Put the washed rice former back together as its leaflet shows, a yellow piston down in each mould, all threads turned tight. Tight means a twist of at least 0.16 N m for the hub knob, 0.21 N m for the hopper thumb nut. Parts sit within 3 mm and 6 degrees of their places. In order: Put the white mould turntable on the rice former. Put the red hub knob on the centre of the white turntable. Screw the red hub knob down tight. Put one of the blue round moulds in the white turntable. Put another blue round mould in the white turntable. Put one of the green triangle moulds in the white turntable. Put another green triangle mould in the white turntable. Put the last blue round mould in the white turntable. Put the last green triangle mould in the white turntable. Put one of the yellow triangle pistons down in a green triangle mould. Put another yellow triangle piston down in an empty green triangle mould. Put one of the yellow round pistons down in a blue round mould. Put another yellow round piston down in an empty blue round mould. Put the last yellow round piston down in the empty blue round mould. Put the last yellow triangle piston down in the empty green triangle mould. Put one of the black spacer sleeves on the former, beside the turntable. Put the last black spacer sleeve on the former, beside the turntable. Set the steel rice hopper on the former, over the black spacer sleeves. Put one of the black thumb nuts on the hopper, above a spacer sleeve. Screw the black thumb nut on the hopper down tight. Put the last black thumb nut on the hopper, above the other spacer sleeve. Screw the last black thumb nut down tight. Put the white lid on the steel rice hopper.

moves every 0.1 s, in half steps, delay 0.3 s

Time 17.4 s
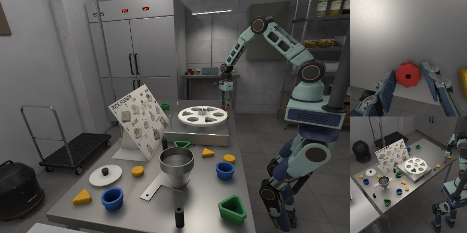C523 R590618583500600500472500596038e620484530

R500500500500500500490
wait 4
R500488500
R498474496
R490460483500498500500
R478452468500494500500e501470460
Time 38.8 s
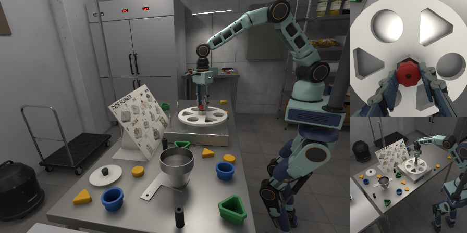C523 R531582489500600500463500593038e611476480

R499500502500604500500
R498500503500604500500
R498500503500604500500e493508471
R498500503500602500500
R498500503500604500500
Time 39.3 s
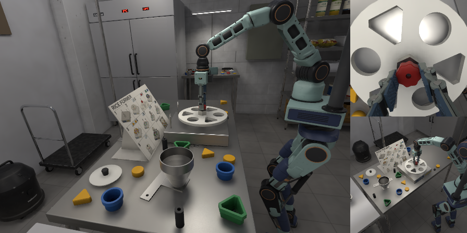C523 R531582489500600500557500582038e611477473

R499500504500604500500
R499500504500604500500
R499500504500606500500e494514469
R499500504500604500500
R499500504501602498500
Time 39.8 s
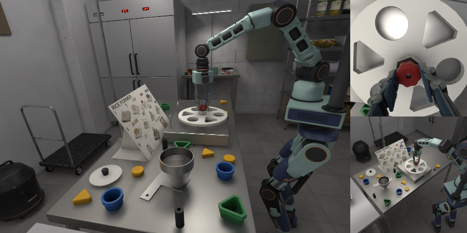C523 R531582489500600500600500499038e610479466

R499500504501604498500
R501500506501604498500
R501500506501598498500
R502500504501562498500
hold
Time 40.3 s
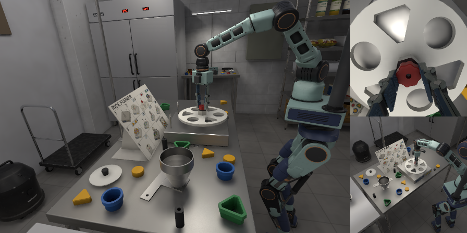C523 R531582489500600500555500416038e609483458

hold
hold
R501500503501500498515
hold
R501500503
hold
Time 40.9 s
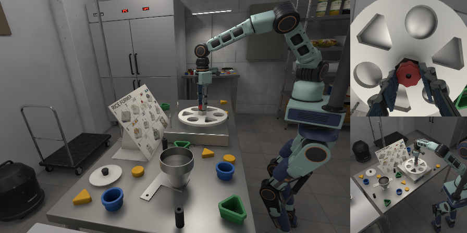C523 R531582489500600500530500405038e608484456

R500502500498492499500
R500502500500476500500
R500502500500448500500e503494507
R501500498500418500500
R500500500500398500500
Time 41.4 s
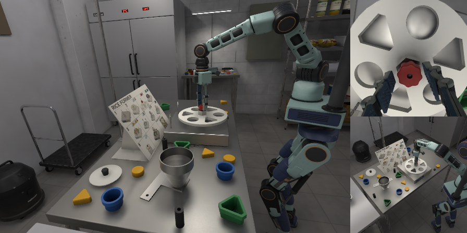C523 R531582489500600500534500406053e608484457

R502500501500394500500
R500500500499390502500
R501500498498390499500
R500498500500390500500e503490527
R500500500500392500500
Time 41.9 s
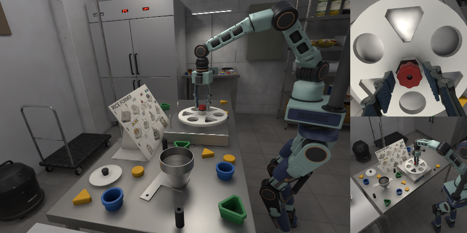C523 R531582489500600501593500463053e609480464

R500500500500392500500
R499498502500392500500
R500500500498392499500
R501500498498390499500
R500500500499392502500e502494521
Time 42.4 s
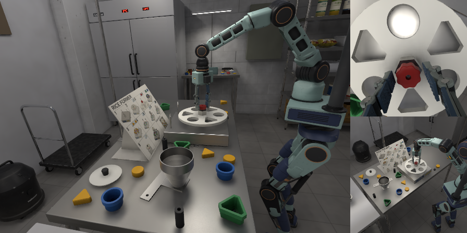C523 R531582489500600501579500561053e610477472

R500500500499392502500
R501500498500392500500
R499500502500390500500
R499498502500390500500
R500498500500392500500
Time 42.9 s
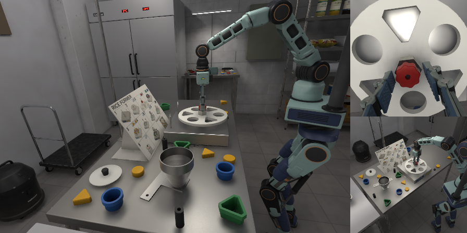C523 R531582489500600500489500599053e611476479

R501500498500392500500
R500502500500392500500
R500500500500390500500
R500500500500392500500e501500520
R500500500500390500500
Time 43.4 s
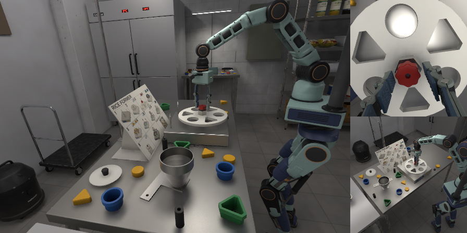C523 R531582489500600500409500542053e611475487

R499500497498392499500
R500500500498392499500
R500500500499392502500
R500500500499416502500
R500500500500460500500
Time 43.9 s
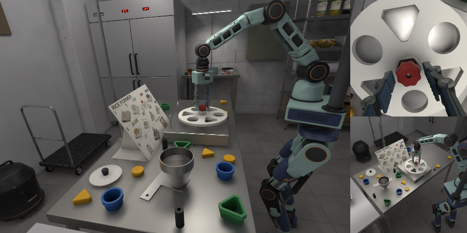C523 R531582489501600500417501444053e611476493

hold
hold
R500500500500502500460
R500500500500502500460
R500500500500500500460
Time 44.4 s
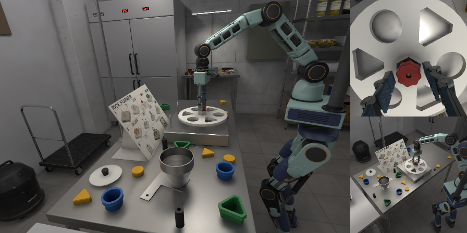C523 R531582489500600500454500411053e611476497

R500500500500500500460
R502500501500500500490
R502500501500500500490
R502500501500500500490
hold
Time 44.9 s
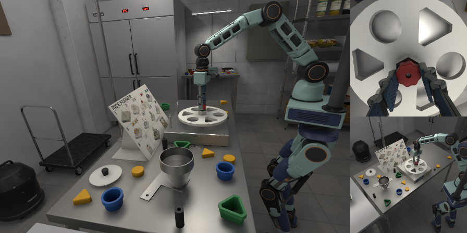C523 R531582489500600500453500412038e611476496

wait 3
R502500501500544500500
R502500501500588500500e501496471
R502500501500602500500
R500500500500606500500
R500500500500606500500
R500500500500604500500
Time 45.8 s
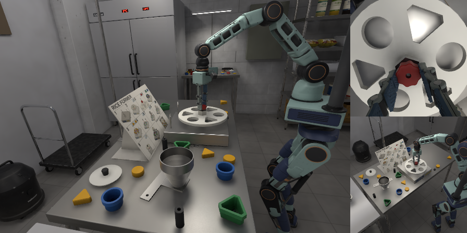C523 R531582489500600500416500445038e611476492

R500500500500604500500
R500500500500604500500
R498500499500604500500
R497500501500602500500
R497500501500604500500e496504468
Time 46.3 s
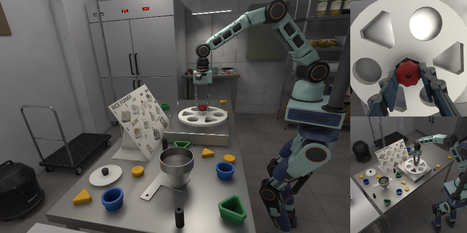C523 R531582489500600500405500531038e611475486

R497500501500604500500
R497500501500604500500
R496500502500604500500
R496500502500604500500
R496500502500606500500
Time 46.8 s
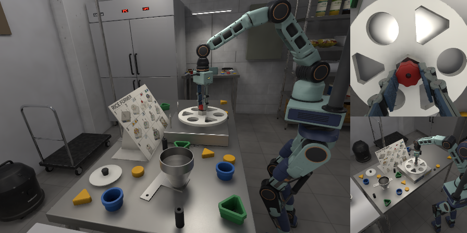C523 R532582489500600500472500596038e611476478

R498500503500606500500
R498500503500604500500
R497500505500604500500e493512471
R497500505500606500500
R498500506500604500500
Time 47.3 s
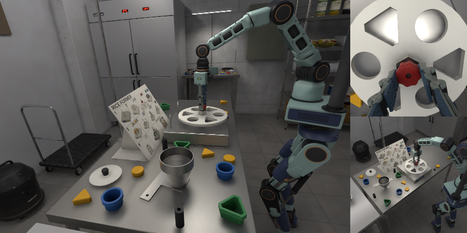C523 R531582489500600500565500576038e611477472

R498500506500602500500
R498500506501604498500
R498500506501604498500e493516468
R501500506501604498500
R501500506501604498500
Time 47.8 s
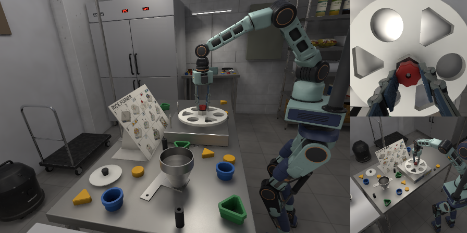C523 R531582489500600500599500489038e610480464

R501500506501604498500
R501500506501600498500
R501500506501560498500
hold
hold
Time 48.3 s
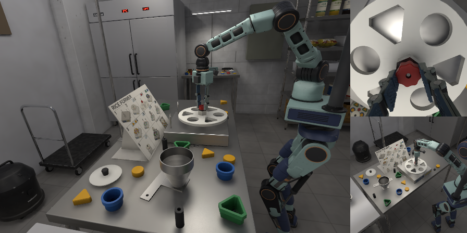C523 R531582489499600500546500411038e609484457

hold
R502500504499500497515
hold
R501500503
hold
